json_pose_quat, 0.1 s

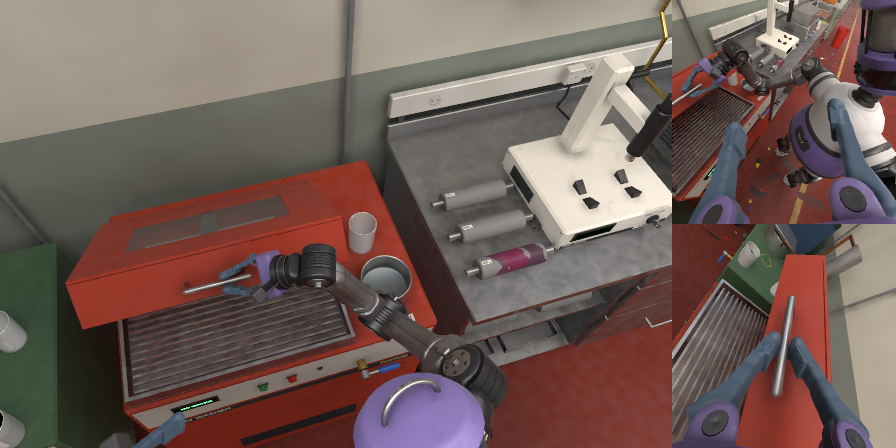R 559 -224 363, 82 36 -45, 57 -56 60, 11. L 355 78 592, -36 -80 -47, -90 18 40, 100. Camera 144 120 1314, 25 -50 -83, -88 -47 2
{"right": {"position": [0.559, -0.224, 0.363], "rotation": [0.086, 0.715, 0.462, 0.518], "gripper": 0.011}, "left": {"position": [0.355, 0.078, 0.592], "rotation": [0.485, 0.619, -0.594, 0.171], "gripper": 0.100}}

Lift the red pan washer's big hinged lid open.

{"right": {"position": [0.591, -0.256, 0.401], "rotation": [0.121, 0.704, 0.467, 0.522], "gripper": 0.000}, "left": {"position": [0.356, 0.078, 0.592], "rotation": [0.486, 0.619, -0.593, 0.171]}}
